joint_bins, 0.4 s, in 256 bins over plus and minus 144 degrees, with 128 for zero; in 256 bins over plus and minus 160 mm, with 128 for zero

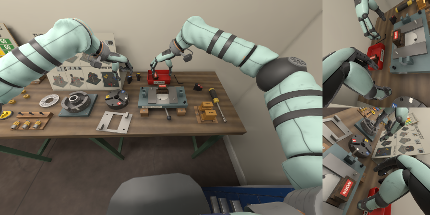R joints 91 46 -65 74 128 -74 -12, 597 -57 169, 3 2 -100, 24 97 3, 66, tips 13 0 104, 20 78 105, 5 79 105. L joints 82 56 -52 94 111 -79 22, 569 111 183, 0 0 -100, -59 81 0, 29, tips 12 -10 104, 12 -68 106, 5 -36 62. Torso joints 214. Base. Camera 158 -8 488, 59 -7 -81, -9 -100 2

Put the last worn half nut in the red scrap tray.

126 128 128 129 132 125 121 210 128 128 128 128 128 128 128 128 128 128 128 128 128 128 128 128 92 128 128 128 128 128 128 128 128 128 130 128 128 128
